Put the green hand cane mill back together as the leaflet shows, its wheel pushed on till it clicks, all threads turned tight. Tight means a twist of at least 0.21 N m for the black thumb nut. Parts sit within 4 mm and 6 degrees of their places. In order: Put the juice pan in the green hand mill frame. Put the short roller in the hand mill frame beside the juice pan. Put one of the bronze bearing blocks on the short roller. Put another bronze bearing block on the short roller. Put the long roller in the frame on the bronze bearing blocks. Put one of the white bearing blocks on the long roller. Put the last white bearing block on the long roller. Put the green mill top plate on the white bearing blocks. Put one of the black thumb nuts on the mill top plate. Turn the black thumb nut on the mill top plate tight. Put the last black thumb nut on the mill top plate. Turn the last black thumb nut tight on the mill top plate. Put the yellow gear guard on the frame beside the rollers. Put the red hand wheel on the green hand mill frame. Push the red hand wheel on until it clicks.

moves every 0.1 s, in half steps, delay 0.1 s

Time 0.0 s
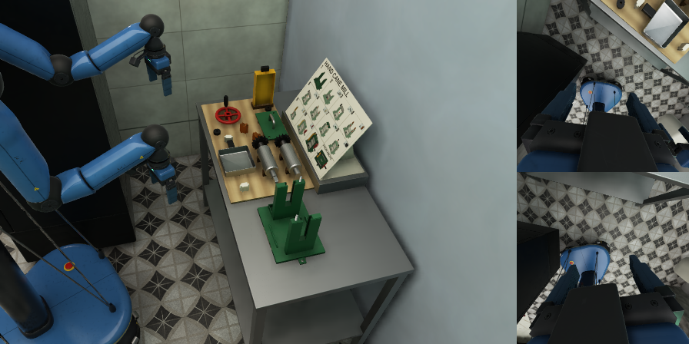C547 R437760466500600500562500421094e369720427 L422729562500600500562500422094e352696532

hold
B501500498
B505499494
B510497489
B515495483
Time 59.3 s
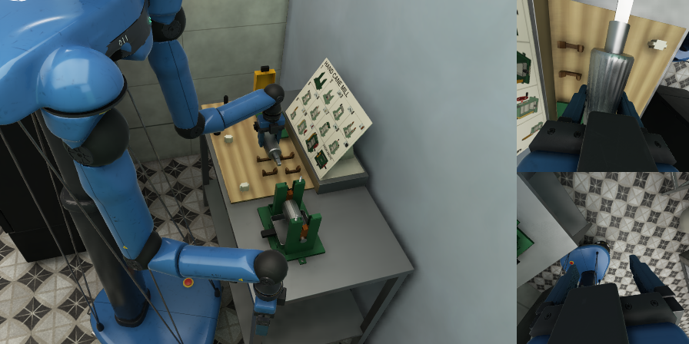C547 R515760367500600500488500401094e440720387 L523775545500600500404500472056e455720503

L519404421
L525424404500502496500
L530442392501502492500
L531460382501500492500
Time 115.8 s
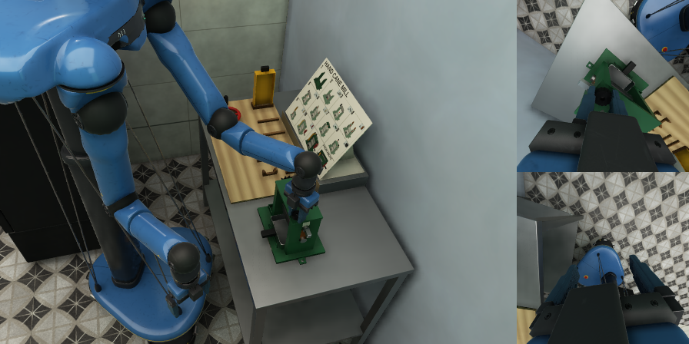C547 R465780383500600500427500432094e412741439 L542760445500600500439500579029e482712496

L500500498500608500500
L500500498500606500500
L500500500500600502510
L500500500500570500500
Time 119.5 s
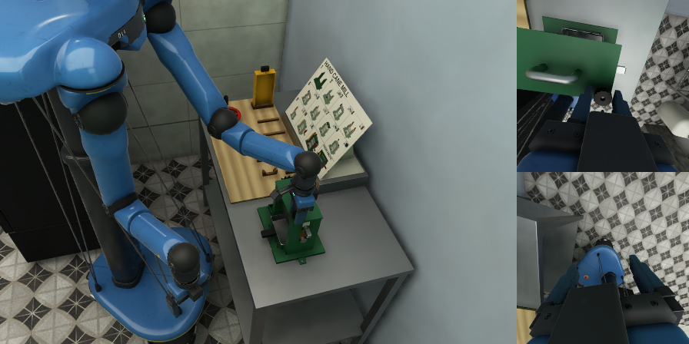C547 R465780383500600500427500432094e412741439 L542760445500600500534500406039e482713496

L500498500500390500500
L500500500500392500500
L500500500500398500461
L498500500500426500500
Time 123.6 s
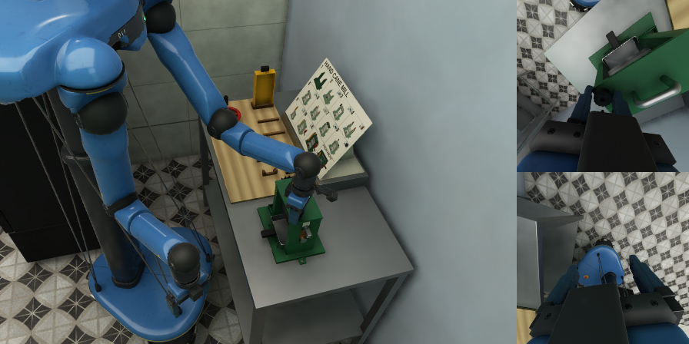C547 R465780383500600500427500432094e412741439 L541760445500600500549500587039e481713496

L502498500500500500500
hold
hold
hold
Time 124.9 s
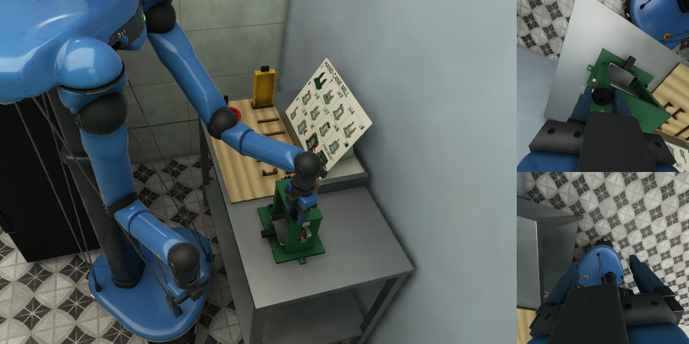C547 R465780383500600500427500432094e412741439 L542760445500600500438500578039e482713496

L500500500500390500500
L500500500500392500500
L500498500500392500500
L498498500500390500500
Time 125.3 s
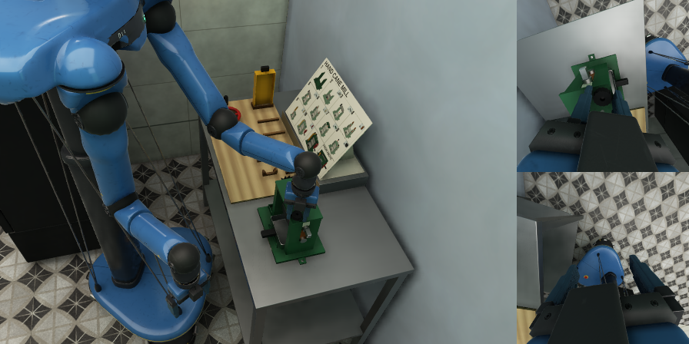C547 R465780383500600500427500432094e412741439 L542760445500600500400500507039e482713496

L498498500500390500500
L500500500500392502500
L500500500500392502500
L500500500500390500500
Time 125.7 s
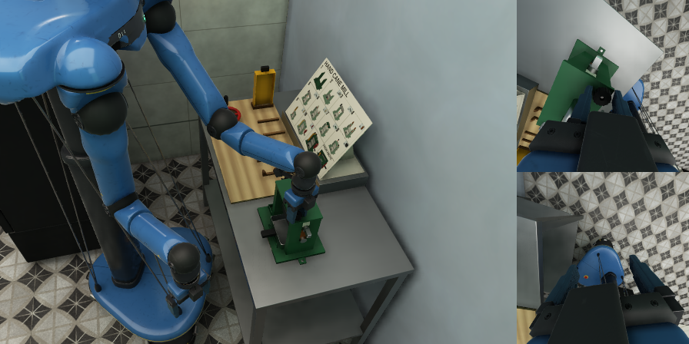C547 R465780383500600500427500432094e412741439 L542760445500600500428500430039e482713496

L500500500500390500500
L500500500500390500500
L500498500500392500500
L500498500500392500500
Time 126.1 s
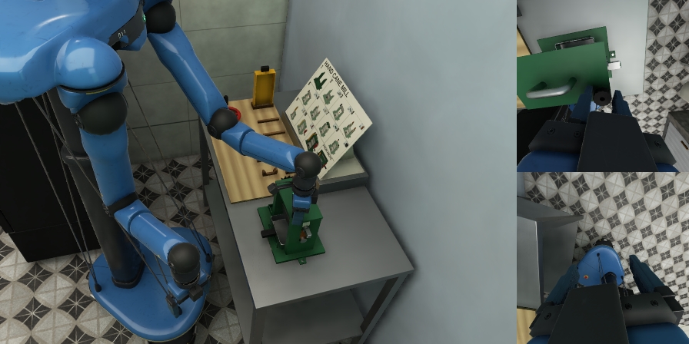C547 R465780383500600500427500432094e412741439 L542760445500600500504500400039e482713496

L500500500500390500500
L500500502500390500500
L498500502500392500500
L498500500500390500500
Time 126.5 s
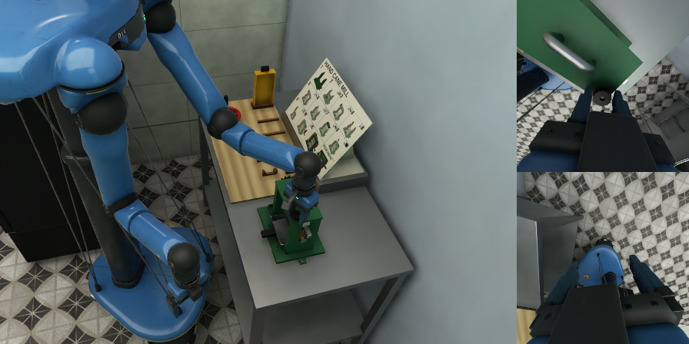C547 R465780383500600500427500432094e412741439 L542760445500600500576500435039e482713496

L500498500500390500500
L500498500500398500461
L500500500500426500500
L500500500500460500500
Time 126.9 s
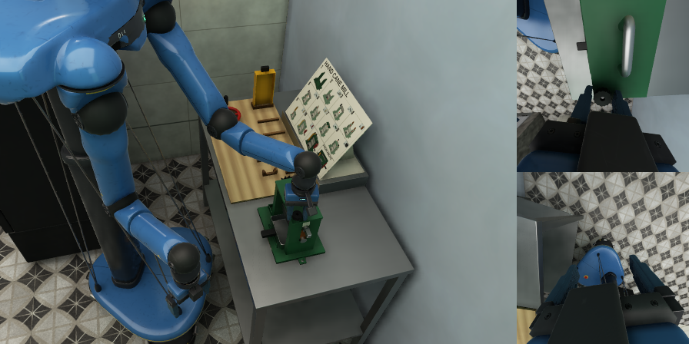C547 R465780383500600500427500432094e412741439 L542760445500600500599500512039e482713496

L500500500500484500500
hold
hold
L500500500500500500500
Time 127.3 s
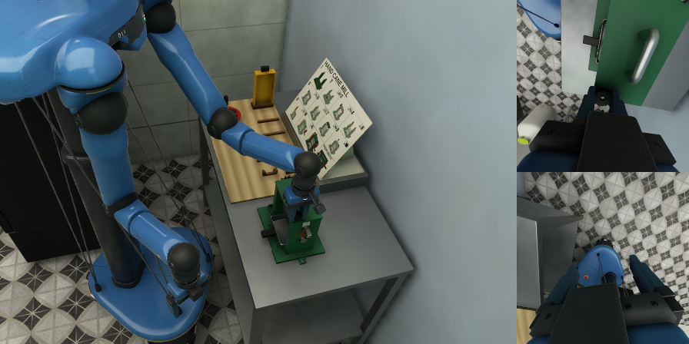C547 R465780383500600500427500432094e412741439 L542760445500600500595500530028e482713496

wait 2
L500500500500546500500
L500500500500592500500
L500500500500608500500
L500500500500608500500
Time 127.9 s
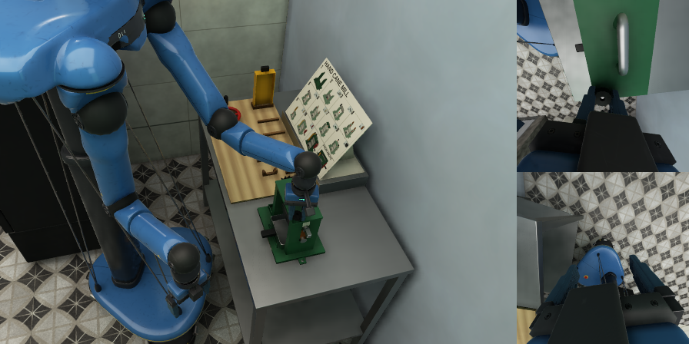C547 R465780383500600500427500432094e412741439 L542760445500600500599500486028e482713496

L500500500500608500500
L500500500500610500500
L500500500500610500500
L500500500500608500500
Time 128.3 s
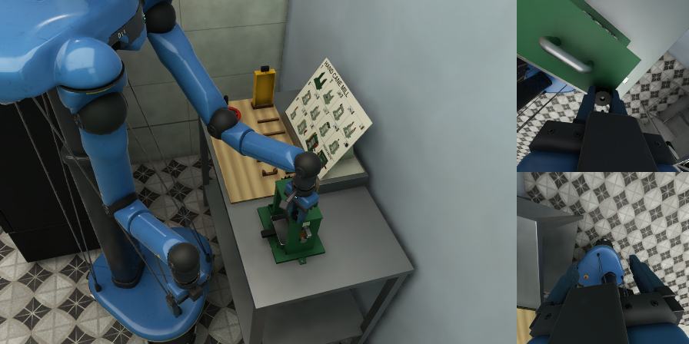C547 R465780383500600500427500432094e412741439 L542760445500600500556500417028e482713496

L500500500500610500500
L500500500500610500500
L500500500500610500500
L500500500500608500500
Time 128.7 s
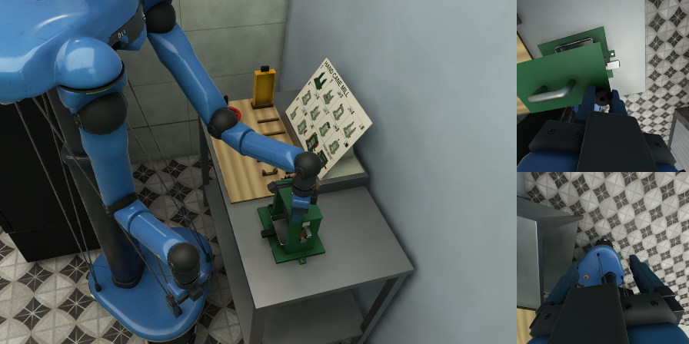C547 R465780383500600500427500432094e412741439 L542760445500600500476500403028e482713496

L500500500500608500500
L500500500500610500500
L500500500500610500500
L500500500500610500500
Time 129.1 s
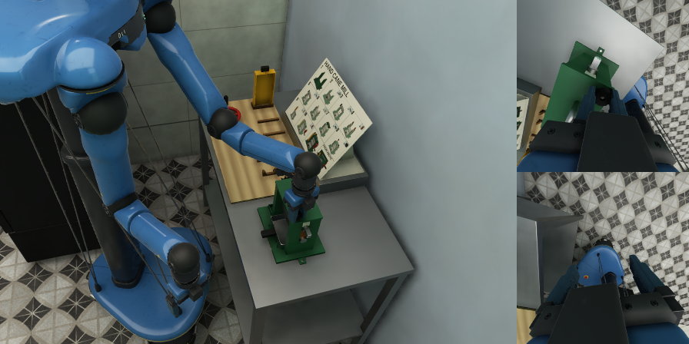C547 R465780383500600500427500432094e412741439 L542760445500600500412500453028e482713496

L500500500500610500500
L500500500500608500500
L500500500500608500500
L500500500500610500500
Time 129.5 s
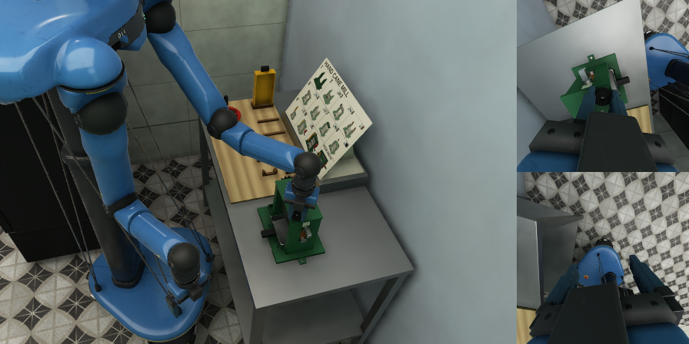C547 R465780383500600500427500432094e412741439 L542760445500600500406500533028e482713496

L500500500500610500500
L500500500500610502500
L500500500500608502500
L500500500500608500500
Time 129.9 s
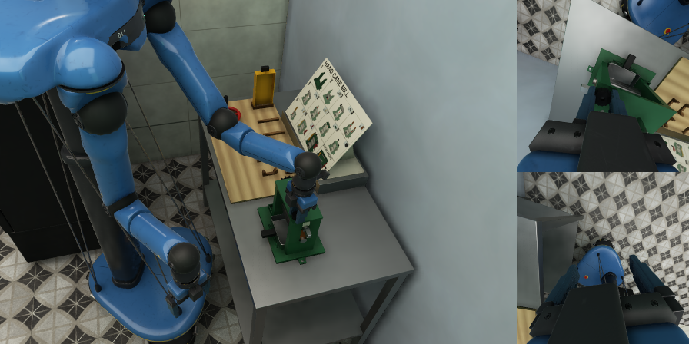C547 R465780383500600500427500432094e412741439 L542760445500600500462500592028e482713496

L500500500500610500500
L500500500500604500511
L500500500500570500500
L500500500500534500500
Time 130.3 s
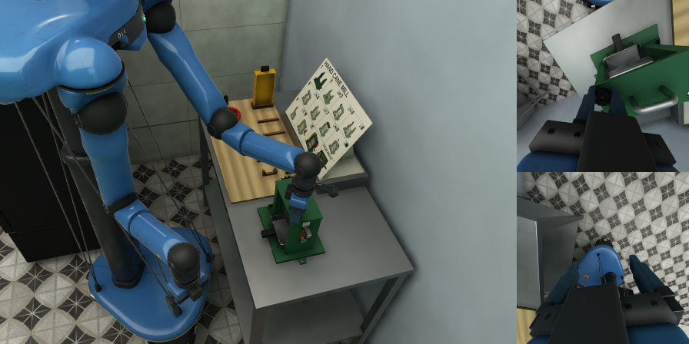C547 R465780383500600500427500432094e412741439 L542760445500600500537500593028e482713496

L500500500500514500500
hold
hold
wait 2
L498498500500454500500
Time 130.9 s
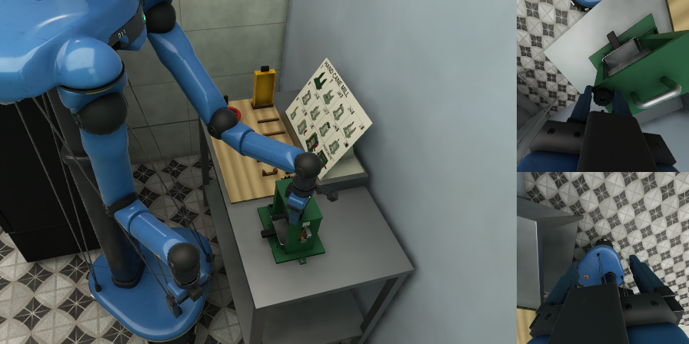C547 R465780383500600500427500432094e412741439 L542760445500600500546500589039e482713496

L498498500500406500500
L500500500500392500500
L500500500500392500500
L500500500500390500500
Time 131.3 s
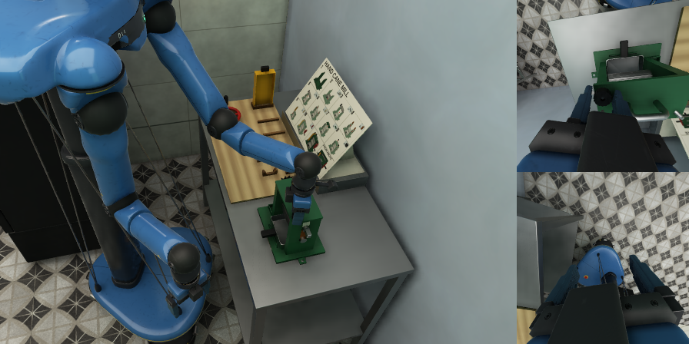C547 R465780383500600500427500432094e412741439 L542760445500600500493500600039e482713496

L500500502500390500500
L500500502500392500500
L500498500500392500500
L500498500500390500500
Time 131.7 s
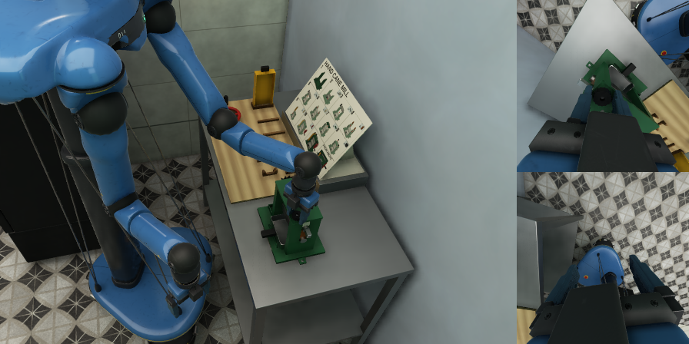C547 R465780383500600500427500432094e412741439 L542760445500600500421500561039e482713496

L500498500502390500500
L498500500502392500500
L498500500500392500500
L500500500500390500500
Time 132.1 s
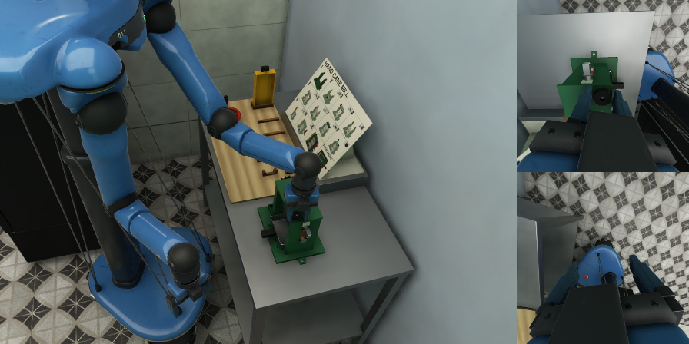C547 R465780383500600500427500432094e412741439 L542760445500600501401500483039e482713496

L500500500500390500500
L500498500500390500500
L500500500500392500500
L500500500500392500500
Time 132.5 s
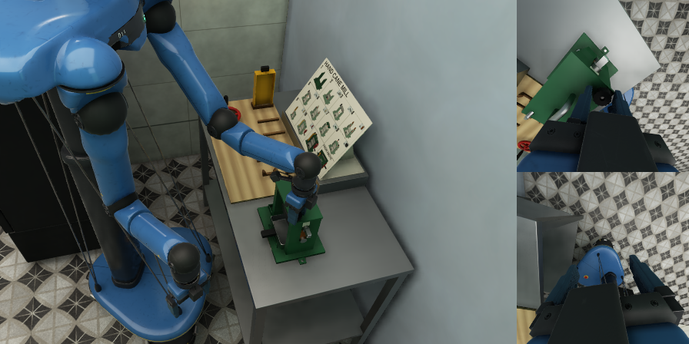C547 R465780383500600500427500432094e412741439 L542760445500600500447500415039e482713496

L500500500500390500500
L500498500500390500500
L500498500500392500500
L500498500500392500500
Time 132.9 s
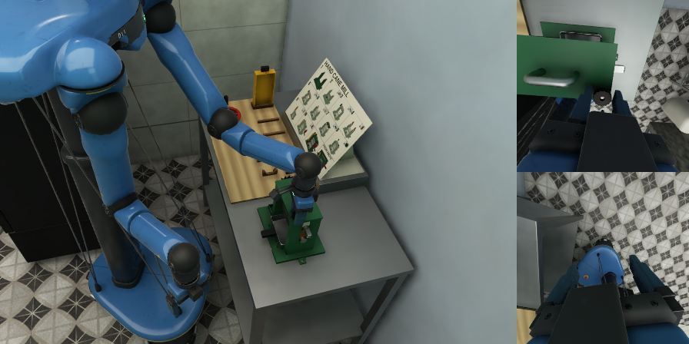C547 R465780383500600500427500432094e412741439 L542760445500600500527500404039e482712496

L500500502500390500500
L498500502500390500500
L498500500500390500500
L500500500500392500500
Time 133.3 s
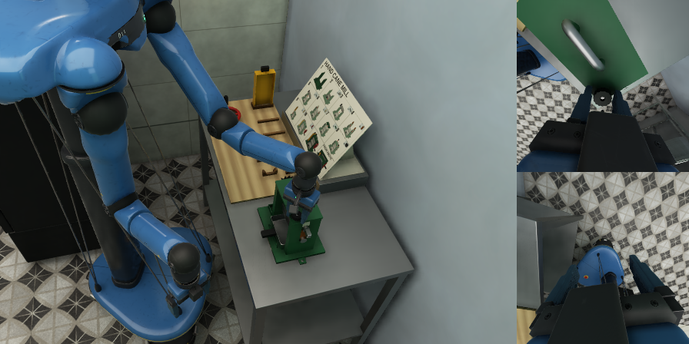C547 R465780383500600500427500432094e412741439 L542760445500600500590500456039e482713496

L500500500500398500461
L500500500500426500500
L500498500500460500500
L500498500502482500500
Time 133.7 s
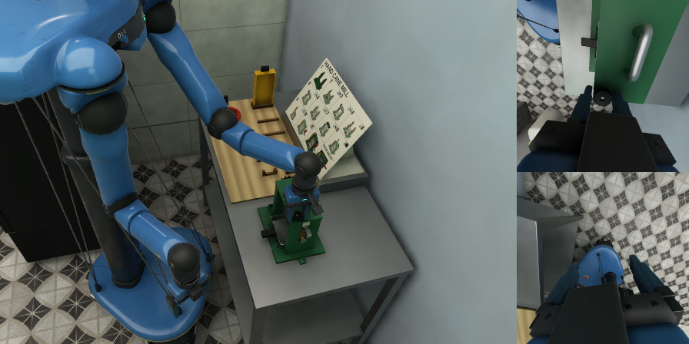C547 R465780383500600500427500432094e412741439 L542760445500600500597501526039e482713496

hold
hold
hold
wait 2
L500500500498546500500
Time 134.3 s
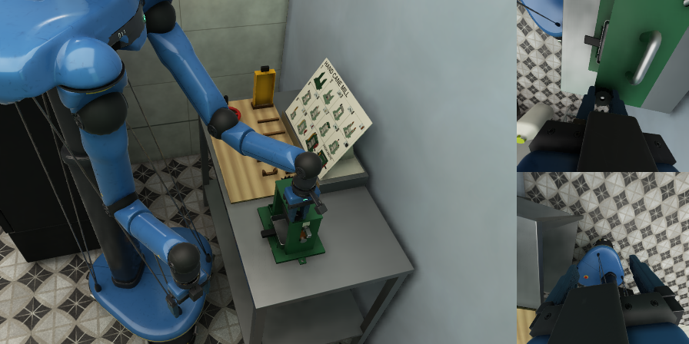C547 R465780383500600500427500432094e412741439 L542760445499600500594500533028e482712496

L500500500498594500500
L500500500500608500500
L500500500500608500500
L500500500498610500500
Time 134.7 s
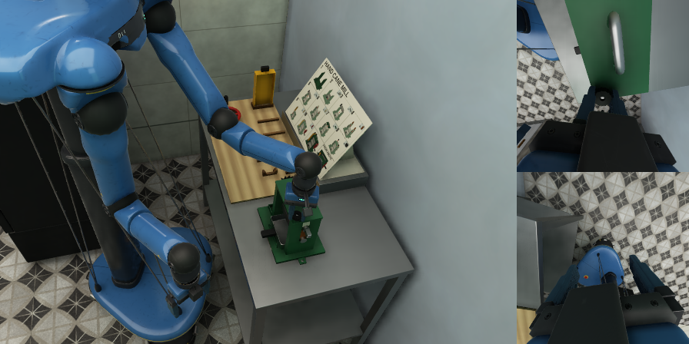C547 R465780383500600500427500432094e412741439 L542760445500600500598501478028e482712496

L498500500498610500500
L498500500498608500500
L498500500498610500500
L498500500498610500500
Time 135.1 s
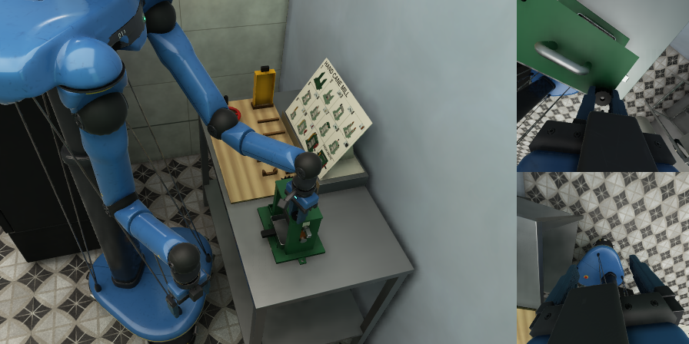C547 R465780383500600500427500432094e412741439 L542760445500600501550501413028e482713496

L498500500498608500500
L498500500498608500500
L498500500498610500500
L498500500500610502500
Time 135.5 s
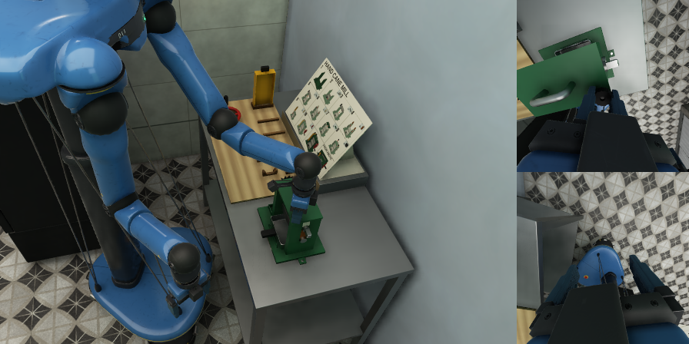C547 R465780383500600500427500432094e412741439 L542760445500600501469501405028e482713496

L498500500500610502500
L498500500500608502500
L498500500500608502500
L498500500500610502500
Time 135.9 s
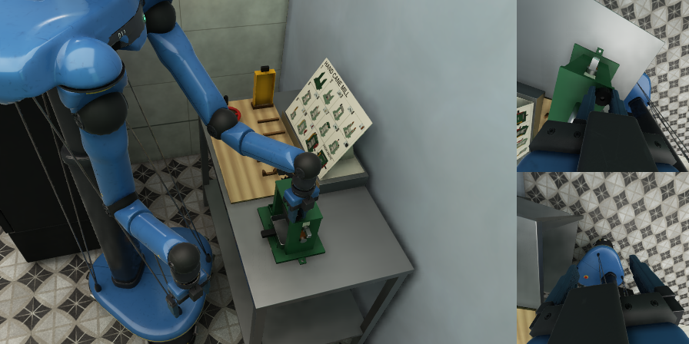C547 R465780383500600500427500432094e412741439 L542760445500600501409501459028e482713496

L498500500500610502500
L500500500500610502500
L500500500500610502500
L500500500500610502500
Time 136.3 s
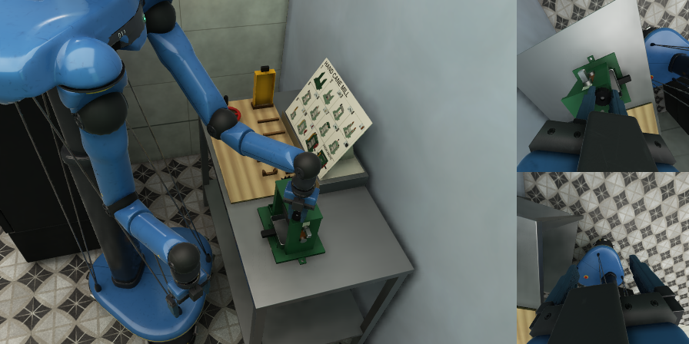C547 R465780383500600500427500432094e412741439 L542760445501600500408500540028e481713496

L500500500500608502500
L500500500500608500500
L500500500500610500500
L500500500500610500500
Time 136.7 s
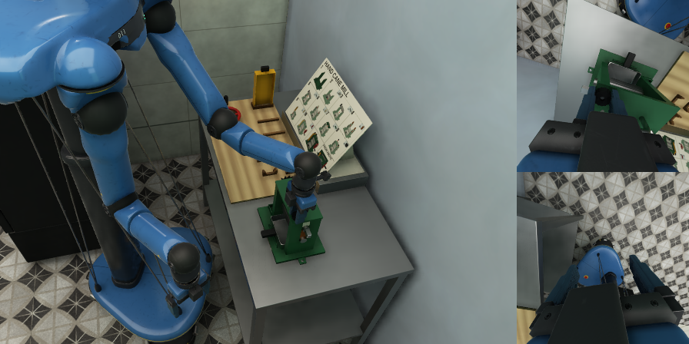C547 R465780383500600500427500432094e412741439 L542760445500600500468500595028e482713496

L500500500500602500511
L500500500500570500500
L500500500500536500500
L500500500500514500500
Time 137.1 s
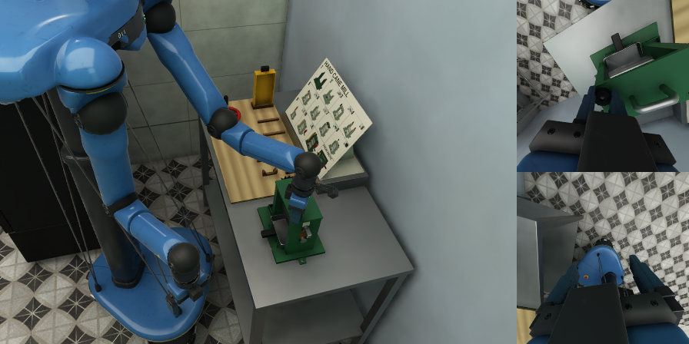C547 R465780383500600500427500432094e412741439 L542760445500600500538500593028e482713496

hold
hold
hold
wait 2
L500500500500454500500
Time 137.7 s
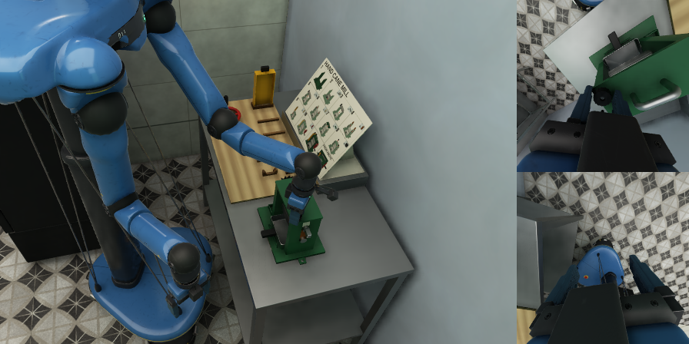C547 R465780383500600500427500432094e412741439 L542760445500600500543500590039e482713496

L500500500500408500500
L500498500500392500500
L498498500500390500500
L498500500500390500500
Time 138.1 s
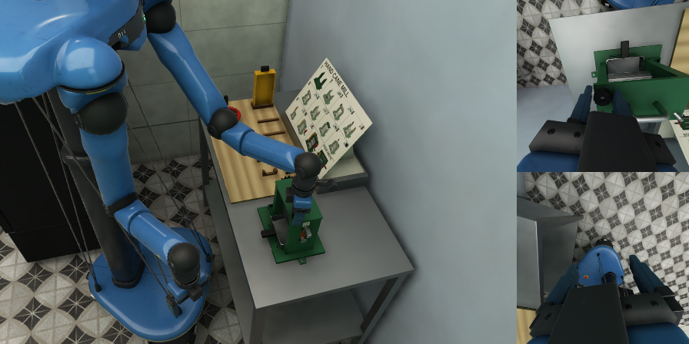C547 R465780383500600500427500432094e412741439 L542760445500600500490500599039e482713496

L500500500502392500500
L500500500502392500500
L500500500500390500500
L500500502500390500500
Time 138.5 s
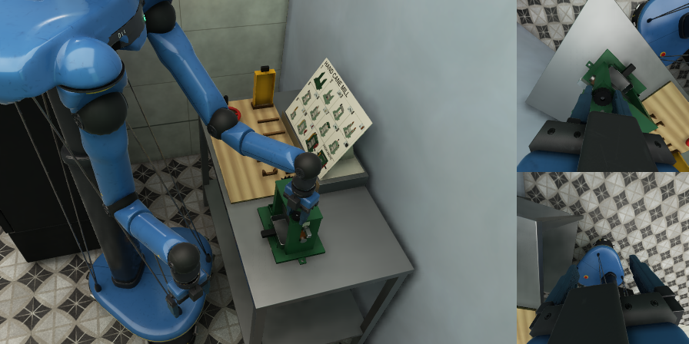C547 R465780383500600500427500432094e412741439 L542760445500600500419500559039e482712496

L500498502500392500500
L500498500500392500500
L500500500500390500500
L500500500500390500500
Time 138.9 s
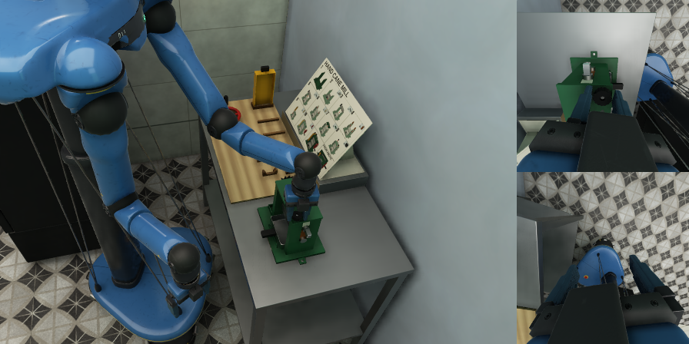C547 R465780383500600500427500432094e412741439 L542760445500600500402500480039e482713496

L498500500500390500500
L498500500500392500500
L500500500500392500500
L500498500500390500500
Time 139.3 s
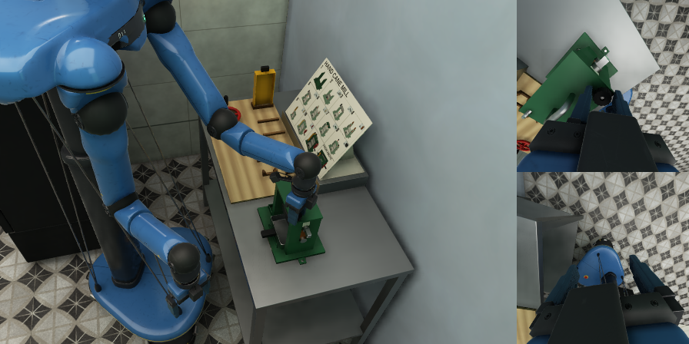C547 R465780383500600500427500432094e412741439 L541761445500600500449500414039e481713496

L500498500500390500500
L500500500500390500500
L500500500500392500500
L500498500500392500500
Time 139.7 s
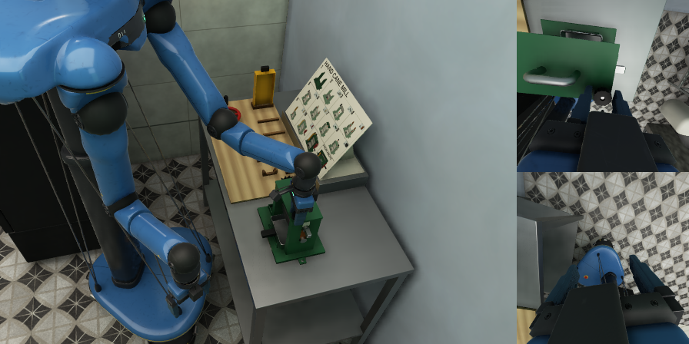C547 R465780383500600500427500432094e412741439 L542761445500600500530500405039e482713496

L500498500500392500500
L500500500500390500500
L500500500500390500500
L500500500500392500500
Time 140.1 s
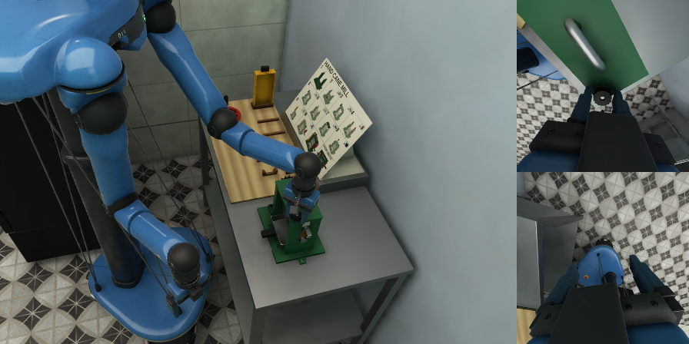C547 R465780383500600500427500432094e412741439 L542760445500600500591500458039e482713496

L500500500500396500461
L500500500500426500500
L498498502500460500500
L498498502500482500500
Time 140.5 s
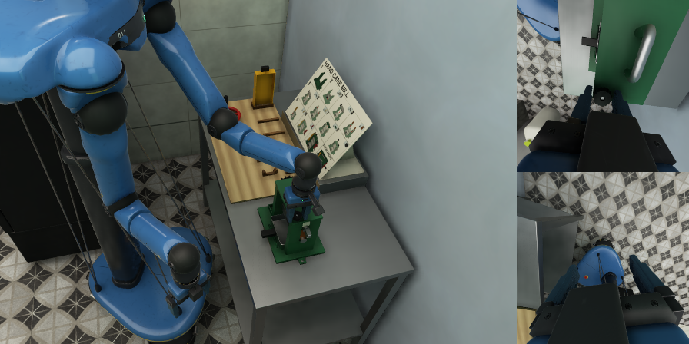C547 R465780383500600500427500432094e412741439 L542761445500600500596500529039e482713496

L500500500
hold
hold
hold
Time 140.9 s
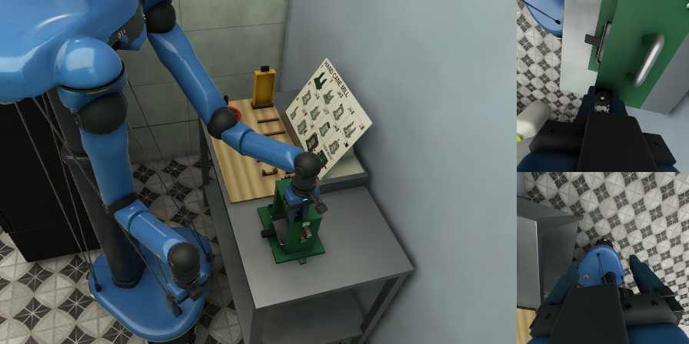C547 R465780383500600500427500432094e412741439 L542760445500600500593500536028e482713496

hold
L500500500500544500500
L500500500500588500500
L500500500500602500500
L500500500500602500500
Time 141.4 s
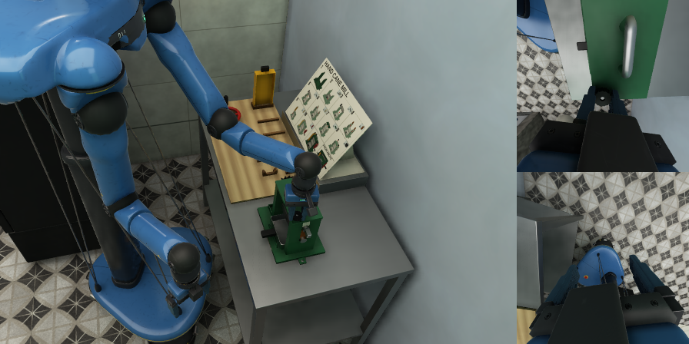C547 R465780383500600500427500432094e412741439 L542760445500600500600500494028e482713496

L498500500500602500500
L498500500500602500500
L498500500500602500500
L498500500500602500500
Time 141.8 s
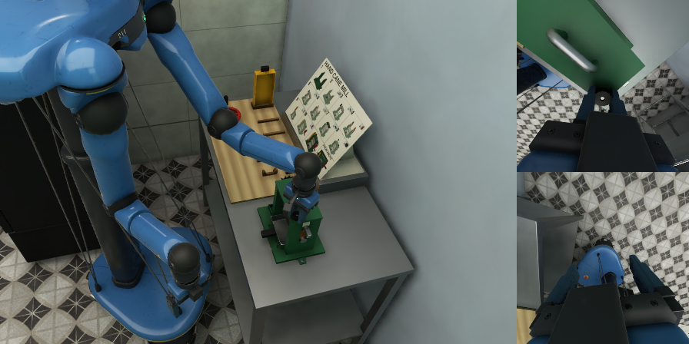C547 R465780383500600500427500432094e412741439 L542760445500600500567500426028e482713496

L498500500500602500500
L498500500500602500500
L498500500500604500500
L498500500500604502500
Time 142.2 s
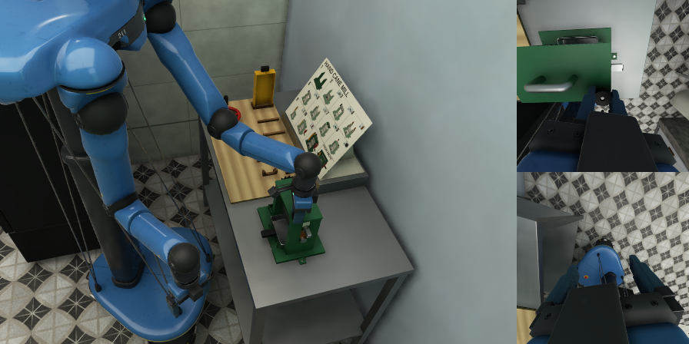C547 R465780383500600500427500432094e412741439 L542760445500600501495501400028e482713496

L498500500500602502500
L498500500498602500500
L498500500498602502500
L498500500500602502500
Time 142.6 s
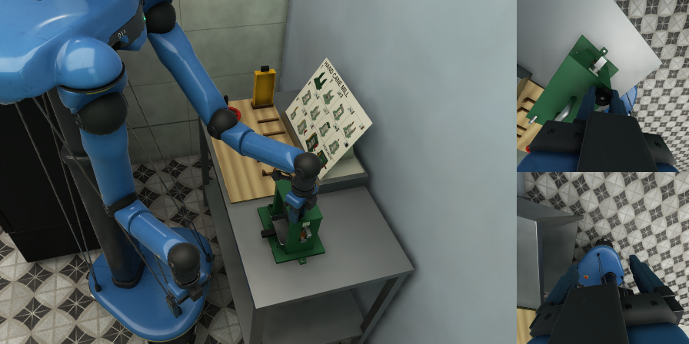C547 R465780383500600500427500432094e412741439 L542760445500600500426500433028e481713496

L498500502500602502500
L498500502500604502500
L498500502500604502500
L498500502500602502500
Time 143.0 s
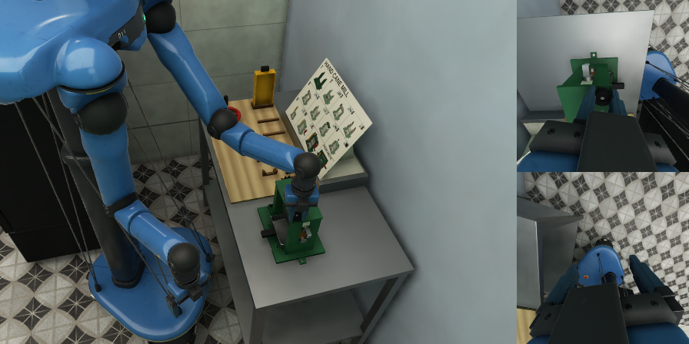C547 R465780383500600500427500432094e412741439 L542761445500600500400500505028e481713496

L500500502500602500500
L500500500500602500500
L500500500500602500500
L500500500500596500500
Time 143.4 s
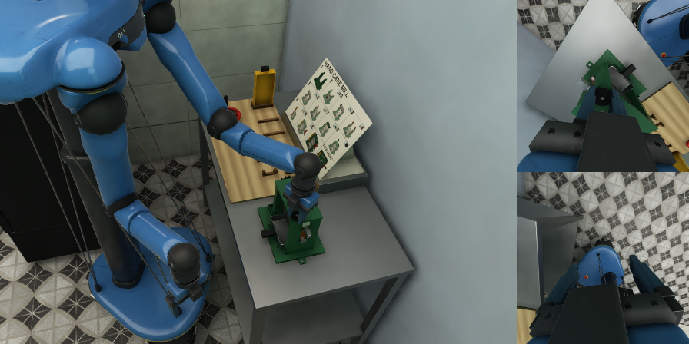C547 R465780383500600500427500432094e412741439 L542761445500600500432500574028e481713496

L500500500500560500500
hold
L500500500500506500500
hold
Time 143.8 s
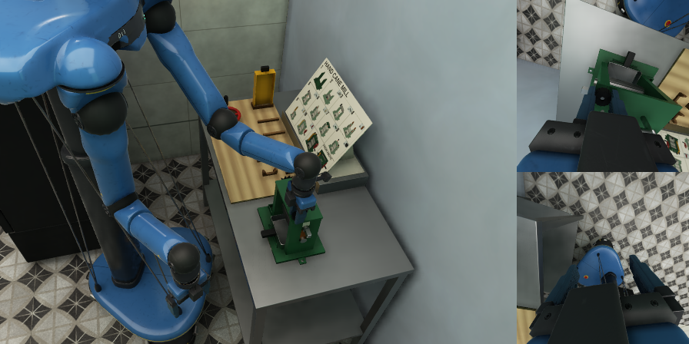C547 R465780383500600500427500432094e412741439 L542761445500600500462500592028e481713496

L500500500500504500514
hold
hold
hold
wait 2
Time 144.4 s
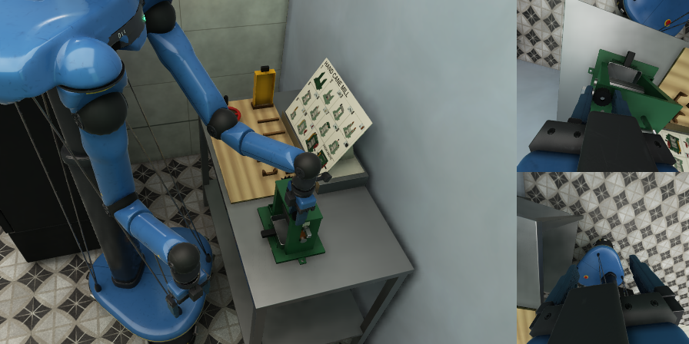C547 R465780383500600500427500432094e412741439 L542761445500600500463500593042e482713496

hold
hold
L500470502
L500440504500498500506
